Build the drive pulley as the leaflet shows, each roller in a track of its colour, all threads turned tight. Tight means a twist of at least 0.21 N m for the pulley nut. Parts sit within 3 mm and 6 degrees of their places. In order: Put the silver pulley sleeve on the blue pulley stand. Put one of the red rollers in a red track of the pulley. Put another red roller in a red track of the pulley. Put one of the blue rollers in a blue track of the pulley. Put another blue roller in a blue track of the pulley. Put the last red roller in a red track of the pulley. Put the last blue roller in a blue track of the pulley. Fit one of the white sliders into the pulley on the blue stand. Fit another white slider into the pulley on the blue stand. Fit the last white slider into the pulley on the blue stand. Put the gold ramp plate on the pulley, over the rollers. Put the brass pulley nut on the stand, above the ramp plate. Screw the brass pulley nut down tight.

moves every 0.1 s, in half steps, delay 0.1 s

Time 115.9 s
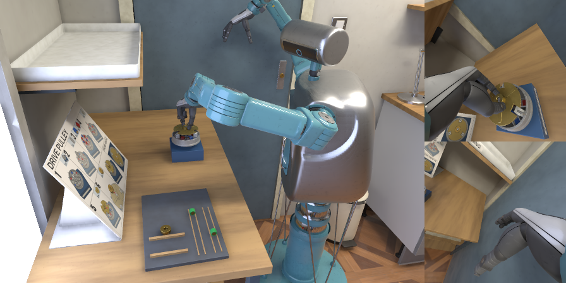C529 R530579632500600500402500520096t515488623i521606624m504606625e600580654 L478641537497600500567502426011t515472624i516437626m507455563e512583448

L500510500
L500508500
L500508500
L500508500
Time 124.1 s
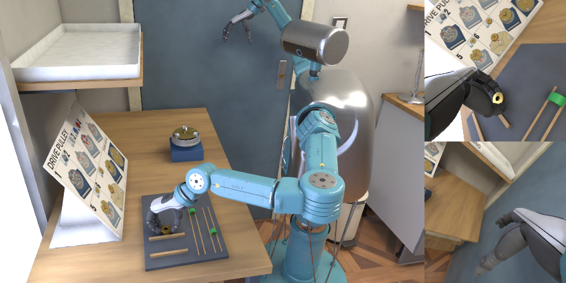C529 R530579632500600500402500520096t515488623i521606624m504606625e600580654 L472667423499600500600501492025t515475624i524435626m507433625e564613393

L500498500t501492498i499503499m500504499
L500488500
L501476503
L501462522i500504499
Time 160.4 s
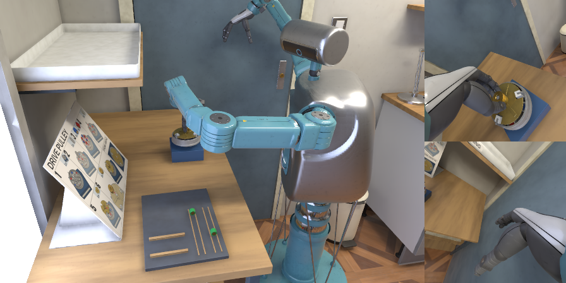C529 R530579632500600500402500520096t515488623i521606624m504606625e600579654 L477643536500600500498500400021t516472625i523435625m506437625e507603450

L503498499500512500500
L503498499500512500500
L500500500500500500500
hold
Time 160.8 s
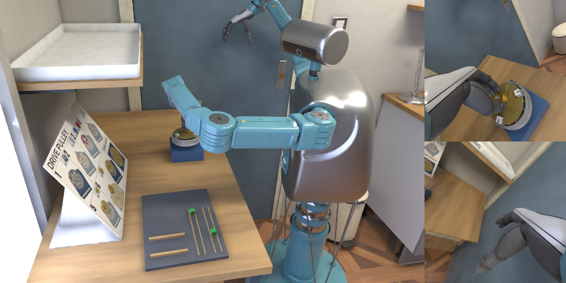C529 R530579632500600500402500520096t515488623i521606624m504606625e600579654 L477643536500600500490500401021t516472625i524435625m506437625e507604451

hold
hold
hold
L500500500500504500500t495471489
L500500500500508500500
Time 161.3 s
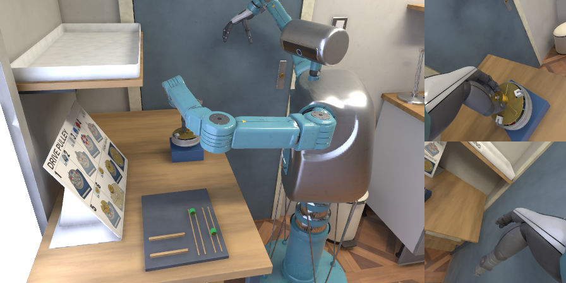C529 R530579632500600500402500520096t515488623i521606624m504606625e600579654 L477643536500600500491500400021t516472625i524435625m506437625e507604451

L500500500500510500500
L500500500500510500500
hold
hold
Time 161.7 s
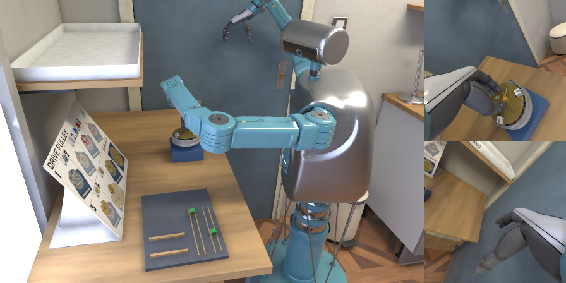C529 R530579632500600500402500520096t515488623i521606624m504606625e600579654 L477643536500600500487500401021t516472625i524435625m506437625e507605452

hold
Lt496485496i499508498m500506498
Lt500501500i500501500m500501500
Li500499500m500499500
Lt500501500i500498500m500498500
L503500499t499501500i500498500m500497500
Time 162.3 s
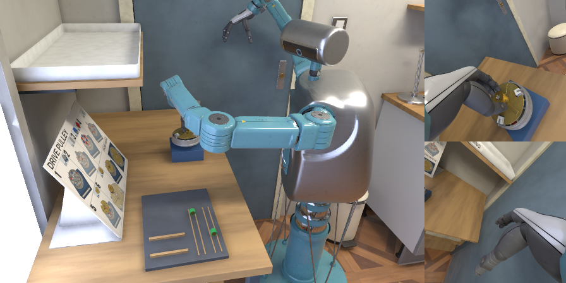C529 R530579632500600500402500520096t515488623i521606624m504606625e600579654 L477643536500600500485500401025t517474625i524433626m506436626e507605452

Lt499502500i500498500m500497500
Lt499508499i500492499m500491499
Lt499508499i500492500m500489499
Lt500506500i500494500m500493500
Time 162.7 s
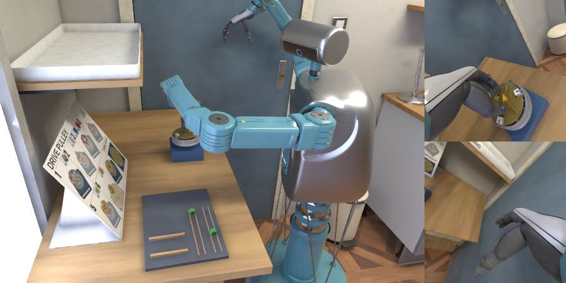C529 R530579632500600500402500520096t515488623i521606624m504606625e600579654 L477643536500600500485500401031t516477625i524430625m506431626e507605452

Lt500502500
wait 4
L501490498
L504470493
L512454479
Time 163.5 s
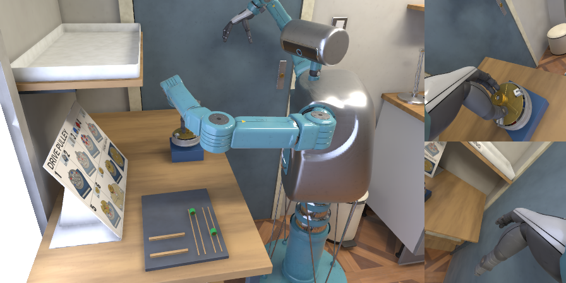C529 R530579632500600500402500520096t515488623i521606624m504606625e600579654 L477642536500600500485500401043t515482624i524424625m506424626e507605452

L527444458
L542448437
L550460423e531478421
L554474416
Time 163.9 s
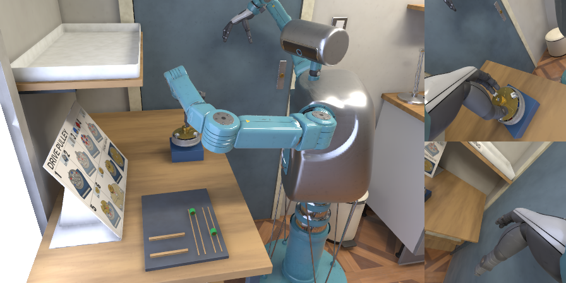C529 R530579632500600500402500520096t515488623i521606624m504606625e600579654 L483631528500600500485500401043t515482624i524424625m506424626e509600443

L556486412
L555496414
L552504419
L542510432
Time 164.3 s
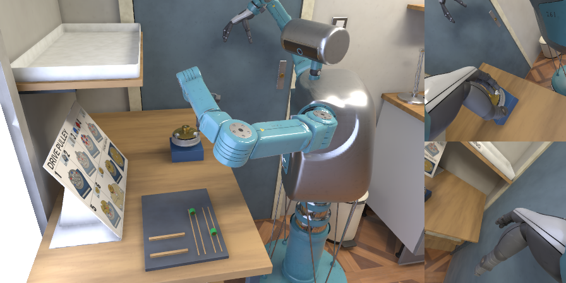C529 R530579632500600500402500520096t515488623i521606624m504606625e600579654 L494628509499600501485500401043t515482624i524424625m506424626e519600425

L530514453
L518512473
hold
hold
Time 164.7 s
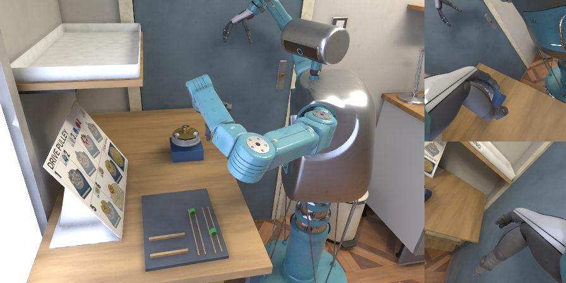C529 R530579632500600500402500520096t515488623i521606624m504606625e600579654 L502630498500600500485500401043t515482624i524424625m506424626e527602415

hold
hold
hold
hold
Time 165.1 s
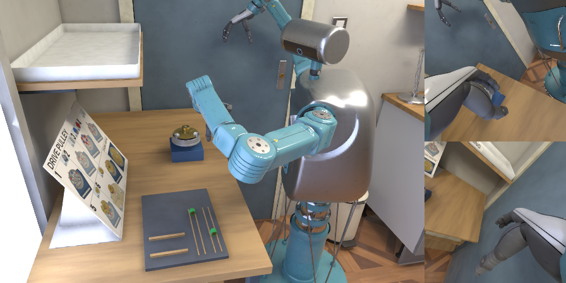C529 R530579632500600500402500520096t515488623i521606624m504606625e600579654 L502630498500600500485500401043t515482624i524424625m506424626e527602415

hold
hold
hold
hold
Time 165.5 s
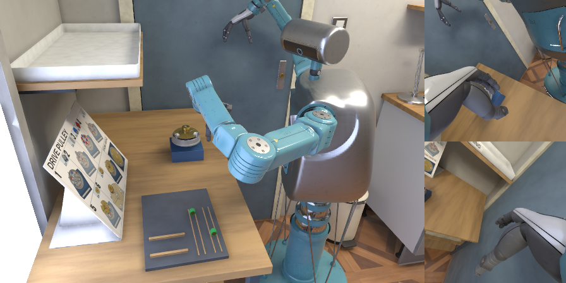C529 R530579632500600500402500520096t515488623i521606624m504606625e600579654 L502630498500600500485500401043t515482624i524424625m506424626e527602415

hold
hold
hold
hold
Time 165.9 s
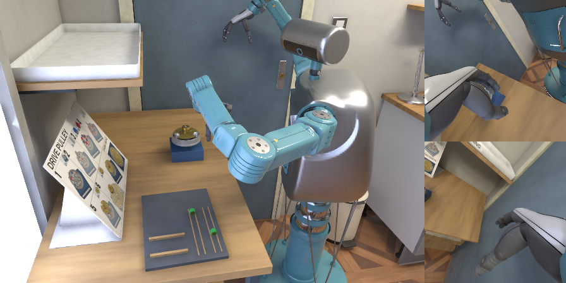C529 R530579632500600500402500520096t515488623i521606624m504606625e600579654 L502630498500600500485500401043t515482624i524424625m506424626e527602415

done
